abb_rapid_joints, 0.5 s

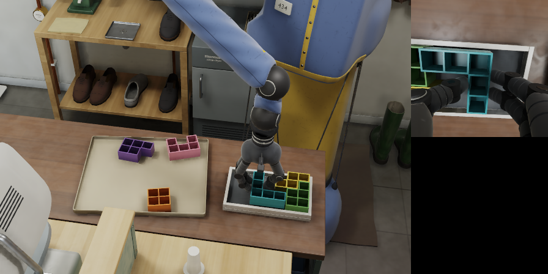R joints 111 3 -116 101 -62 16 -106, 674 151 71, 0 -1 -100, 39 -92 1, 28, tips 0 -27 176, 15 24 178, -15 23 178. Torso joints 698. Base. Camera 1671 592 1266, -62 -39 -68, -53 85 1
MoveAbsJ [111.4,2.9,-116.3,101.5,-62.1,15.9,-105.5], vmax, fine, tool0;
g_MoveTo 27.7;
Set_thumb [0.0,-26.8,176.3];
Set_index [15.2,23.5,177.8];
Set_middle [-15.2,23.3,177.7];
Set_torso [698.3];
Set_base [0.0,0.0,0.0];

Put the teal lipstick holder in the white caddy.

MoveAbsJ [110.7,2.5,-117.4,101.0,-61.0,15.3,-105.6], vmax, fine, tool0;
g_MoveTo 13.0;
Set_thumb [0.0,-13.4,172.2];
Set_index [15.2,12.8,174.0];
Set_middle [-15.2,12.7,174.0];
Set_base [0.0,0.1,0.0];
